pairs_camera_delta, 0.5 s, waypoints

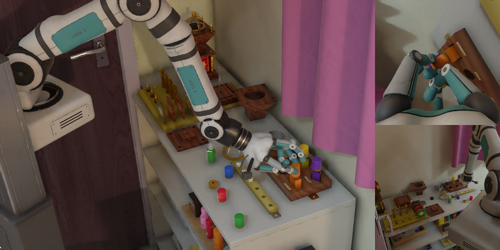R 291 119 1642, 87 48 11, 5 -32 95, 20, tips 0 -17 146, -22 7 87, -9 -14 111, -10 17 148, -39 -13 146. Base. Camera 1115, -8 -83 -55

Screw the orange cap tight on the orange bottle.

position x=+1 y=-2 z=+3 rotation rx=+1.6 ry=+20.9 rz=+13.9 grip=-15 thumb thumb_x=+0 thumb_y=+15 thumb_z=-8 index index_x=+1 index_y=-1 index_z=+6 middle middle_x=-2 middle_y=-2 middle_z=-7 ring ring_x=+8 ring_y=-17 ring_z=-9 little little_x=+0 little_y=+0 little_z=+0 | base forward=+0 left=+0 turn_left=+0.0
